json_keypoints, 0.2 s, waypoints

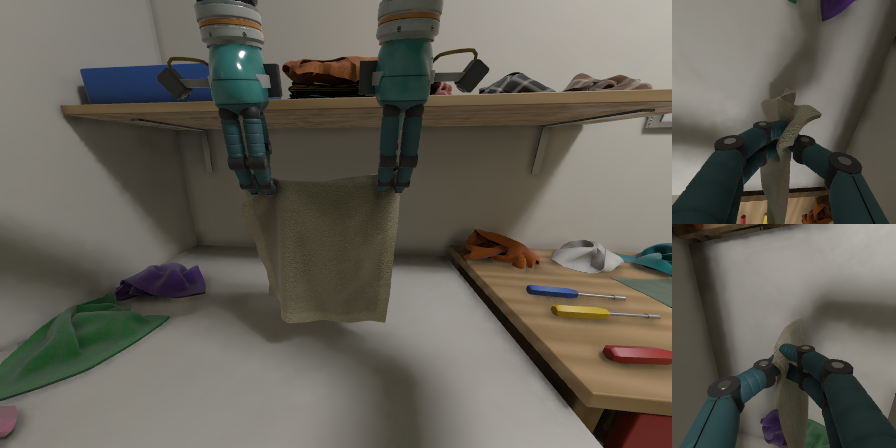R 512 -53 1051, 25 -1 -97, -97 4 -25, 0, tips 0 -6 145, 12 3 147, -12 4 147. L 506 123 1048, 23 -1 -97, 97 10 23, 0, tips 0 7 145, 12 -3 146, -12 -6 147. Base. Head 3 17. Camera 202 5 1085, 95 5 -30, 5 -100 0
{"right": {"points": [482.4, -52.1, 1167.5, 522.1, -53.6, 1053.9, 502.8, -52.9, 1048.9], "thumb": [0.0, -6.1, 145.5], "index": [11.5, 3.3, 147.0], "middle": [-11.5, 4.1, 146.8]}, "left": {"points": [478.1, 123.3, 1164.8, 515.8, 123.6, 1050.4, 496.4, 121.5, 1045.8], "thumb": [0.0, 6.7, 145.3], "index": [11.5, -2.7, 146.3], "middle": [-11.5, -6.4, 146.6]}, "base": [0.0, 0.0, 0.000], "head": [0.052, 0.300]}

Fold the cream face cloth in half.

{"right": {"points": [497.9, -52.3, 1164.0, 543.5, -53.5, 1052.5, 524.5, -52.7, 1046.5], "thumb": [0.0, 26.4, 122.8], "index": [11.5, -24.7, 130.0], "middle": [-11.5, -22.4, 130.0]}, "left": {"points": [492.5, 122.5, 1161.3, 536.3, 124.2, 1049.1, 517.0, 121.1, 1043.4], "thumb": [0.0, -26.6, 122.0], "index": [11.5, 23.4, 130.4], "middle": [-11.5, 21.1, 130.8]}, "base": [0.2, 0.1, 0.000], "head": [0.054, 0.301]}
